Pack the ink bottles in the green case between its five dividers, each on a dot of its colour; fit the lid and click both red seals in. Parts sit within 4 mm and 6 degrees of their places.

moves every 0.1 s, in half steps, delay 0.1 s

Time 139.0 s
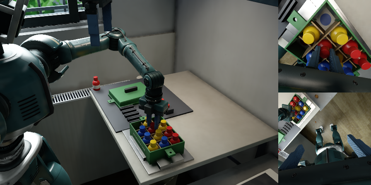C529 R479550409500600501486501401110e428521360 L516667467500600501583501444022e477590526

hold
hold
L500502500500500500513
hold
hold
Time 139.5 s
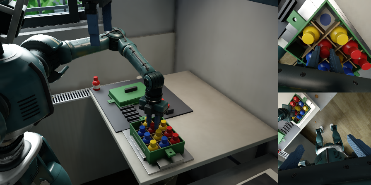C529 R479550409500600501486501401110e428521360 L516667467500600501583501444035e477590526

hold
L500488500
L499468501
L488458519
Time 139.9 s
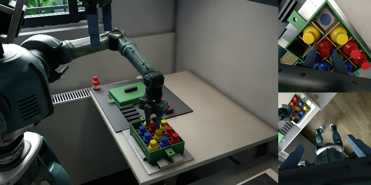C529 R479550409500600501486501401110e428521360 L516664467500600501583501444035e476589527

L468462550
L452474573
L444484582
L443490583
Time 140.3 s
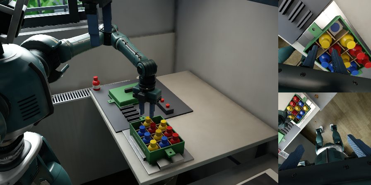C529 R479550409500600501487501401110e428522360 L505657483500600500583500444035e464588540

L443494583e416506559
L443496583e409508555
L443496586
L443498586
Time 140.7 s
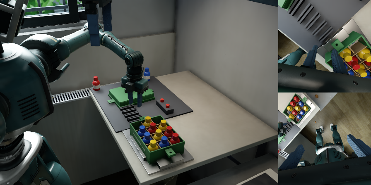C529 R479550409500600501486501401110e428521359 L494656499500600500583500444035e443590553

L443498586
L443498583
L440500586e389532512
L442500588
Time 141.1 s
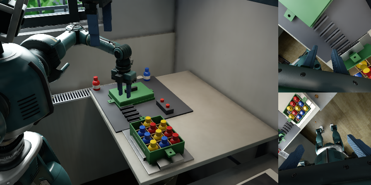C529 R479550409500600501486501401110e428521359 L480656521500600500583500444035e418596559

L443500586
L442500588
L442500588
L443502586e420518478
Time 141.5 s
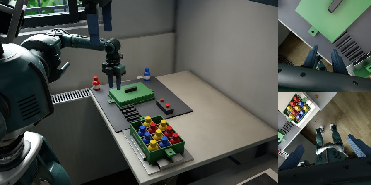C529 R479550409500600501487501401110e428521360 L467655540500600500583501444035e396601556

L444502585
L443502583
L444502582
L447502582e457506479
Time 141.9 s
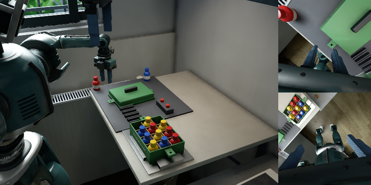C529 R479550409500600501486501401110e428521359 L456656556499600500583501444035e382602551

L447502582e464508480
L447504579e470504483
L448506577e477498487
L455508567e484500491
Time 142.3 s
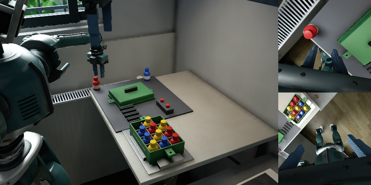C529 R479550409500600501486501401110e428521360 L443657576499600500583501445035e375603547

L465510550
L481510529
L492504512
hold
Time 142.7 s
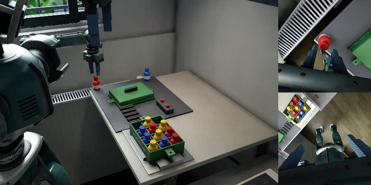C529 R479550409500600501486501401110e428522360 L440658581499600500583501444035e373603546

L500500500
hold
L500506500
L501518499
L501526499
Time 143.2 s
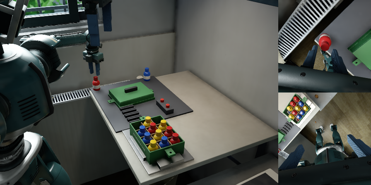C529 R479550409500600501486501401110e428522360 L440659581499600501583501444035e373603546

L501528501
L500526500
L501524499500502500500
L500518500
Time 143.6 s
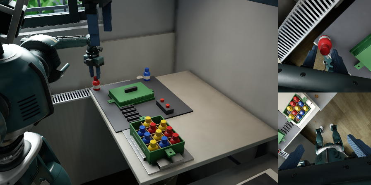C529 R479550409500600501486501401110e428522360 L440665581499600501583501444035e374604547

L500508500
hold
L500500500500500500483
L500500500
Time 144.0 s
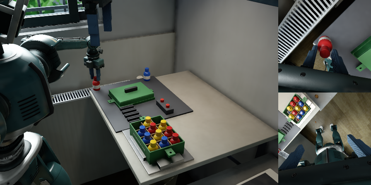C529 R479550409500600501486501401110e428522360 L440667581499600501583501444035e374604547

hold
hold
L500496500e503506500
L503478497e499502499
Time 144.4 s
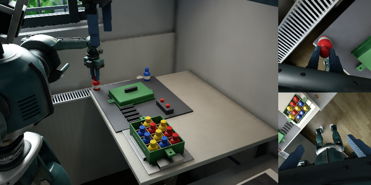C529 R479550409500600501487501401110e428521360 L440667581499600501583501444023e374605547

L505458491500500500495e496494499
L514442472e499488501
L526436451e506488505
L538444432e513490509
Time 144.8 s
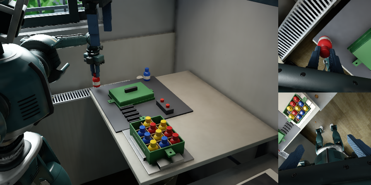C529 R479550409500600501486501401110e428521360 L443655575499600501583501444022e374603547

L545460422e519496512
L549472414e529498516
L550478413e539498519
L550484413e545496522
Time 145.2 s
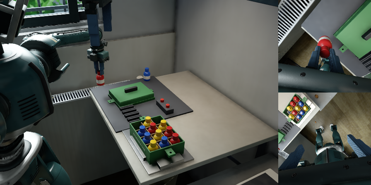C529 R479550409500600501487501401110e428521360 L452649559499600501583502444022e380602550

L550490410e552494523
L551494409e559494524
L551494409
L551496409
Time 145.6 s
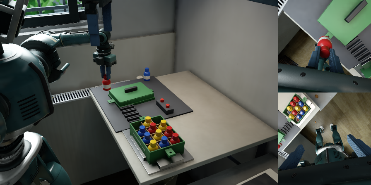C529 R479550409500600501487501401110e428521359 L463647539499600501583501444022e393600556

L552500407
L552500407
L552500407
L551500411
